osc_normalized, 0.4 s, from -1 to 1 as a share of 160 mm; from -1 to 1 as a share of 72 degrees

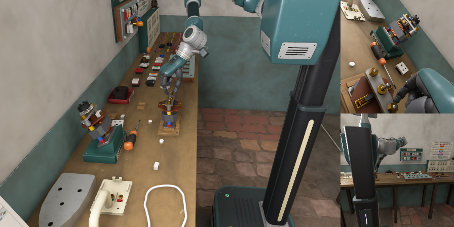R 433 7 934, 1 -1 -100, 86 51 1, 11, tips 14 28 124, 15 64 125, 7 44 71, -10 40 64, -21 39 57. Base. Camera 346 924 1375, 8 -86 -51, -100 -10 0

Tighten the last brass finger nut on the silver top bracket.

[0.001, 0.007, -0.001, -0.001, 0.006, 0.341, 0.89, 0.001, 0.018, -0.001, -0.004, 0.008, 0.000, 0.005, -0.001, 0.001, 0.005, -0.003, -0.003, 0.002, -0.004, 0.002, 0.000, 0.000, 0.000]
